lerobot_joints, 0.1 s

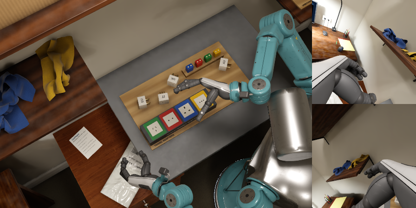R joints 137 13 -74 114 -123 80 -19, 423 126 1326, 35 89 -30, 93 -36 1, 96, tips 15 -12 123, 21 106 124, 4 106 125. L joints 58 97 -19 133 69 -59 139, 497 342 1185, 71 -62 -35, -55 -79 27, 47, tips 15 -19 124, 21 -79 126, 4 -82 125. Torso joints 243. Base. Camera 214 528 2421, 25 -29 -92, -83 -56 -4
{"right_j1.pos": 136.8, "right_j2.pos": 13.0, "right_j3.pos": -73.6, "right_j4.pos": 114.0, "right_j5.pos": -122.6, "right_j6.pos": 79.6, "right_j7.pos": -19.2, "right_grip.pos": 100, "right_thumb_x.pos": 15.0, "right_thumb_y.pos": -12.0, "right_thumb_z.pos": 123.1, "right_index_x.pos": 21.2, "right_index_y.pos": 105.6, "right_index_z.pos": 124.3, "right_middle_x.pos": 4.0, "right_middle_y.pos": 106.3, "right_middle_z.pos": 125.3, "left_j1.pos": 57.5, "left_j2.pos": 96.7, "left_j3.pos": -19.3, "left_j4.pos": 133.5, "left_j5.pos": 68.8, "left_j6.pos": -59.0, "left_j7.pos": 138.6, "left_grip.pos": 49, "left_thumb_x.pos": 15.4, "left_thumb_y.pos": -19.0, "left_thumb_z.pos": 124.4, "left_index_x.pos": 21.1, "left_index_y.pos": -79.3, "left_index_z.pos": 125.6, "left_middle_x.pos": 4.2, "left_middle_y.pos": -82.2, "left_middle_z.pos": 125.2, "t1.pos": 243.3, "forward.pos": 0.0, "left.pos": 0.0, "turn_left.pos": 0.0}

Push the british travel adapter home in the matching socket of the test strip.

{"right_j1.pos": 136.8, "right_j2.pos": 13.1, "right_j3.pos": -73.6, "right_j4.pos": 114.0, "right_j5.pos": -122.6, "right_j6.pos": 79.6, "right_j7.pos": -19.2, "right_grip.pos": 100, "right_thumb_x.pos": 15.0, "right_thumb_y.pos": -12.0, "right_thumb_z.pos": 123.1, "right_index_x.pos": 21.2, "right_index_y.pos": 105.6, "right_index_z.pos": 124.3, "right_middle_x.pos": 4.0, "right_middle_y.pos": 106.3, "right_middle_z.pos": 125.3, "left_j1.pos": 54.5, "left_j2.pos": 83.1, "left_j3.pos": -19.9, "left_j4.pos": 132.3, "left_j5.pos": 59.0, "left_j6.pos": -62.0, "left_j7.pos": 133.9, "left_grip.pos": 58, "left_thumb_x.pos": 15.4, "left_thumb_y.pos": -10.0, "left_thumb_z.pos": 124.4, "left_index_x.pos": 21.1, "left_index_y.pos": -83.3, "left_index_z.pos": 125.7, "left_middle_x.pos": 4.3, "left_middle_y.pos": -83.2, "left_middle_z.pos": 125.2, "t1.pos": 243.2, "forward.pos": -0.1, "left.pos": -0.2, "turn_left.pos": 0.0}
